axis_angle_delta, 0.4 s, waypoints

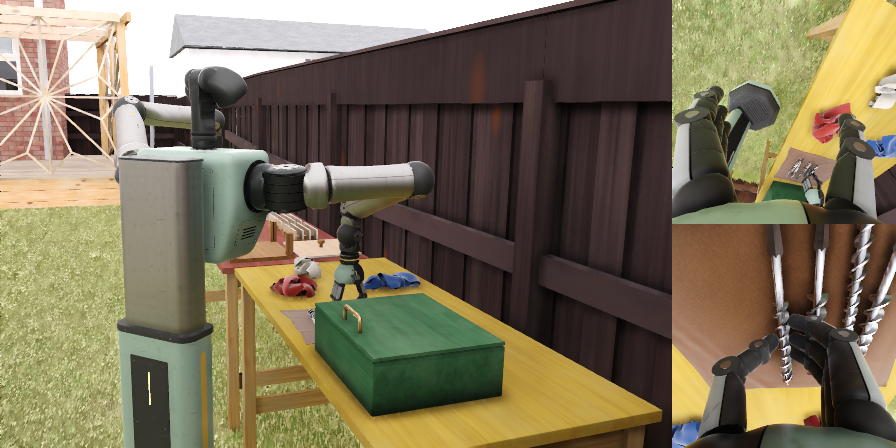R 431 -242 34, 1 0 -100, -70 72 -1, 11, tips 0 -15 144, 23 13 146, 0 13 146, -23 13 146. L 536 343 293, -1 0 -100, 87 -50 -1, 126, tips 0 76 145, 23 -74 147, 0 -74 147, -23 -74 147. Base. Camera -1249 -1018 634, 88 43 -18, 44 -90 1

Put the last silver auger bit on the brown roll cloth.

right position: 0.0 0.0 -1.1; rotation: 0.43 -0.69 0.58 0.1; gripper: 0.0; thumb: 0.0 1.5 -0.6; index: 0.0 -0.9 -0.3; middle: 0.0 -0.9 -0.3; ring: 0.0 -0.9 -0.3
left position: 0.0 0.0 0.0; rotation: -1.00 0.00 0.02 0.1
base: 0.0 0.0 0.0
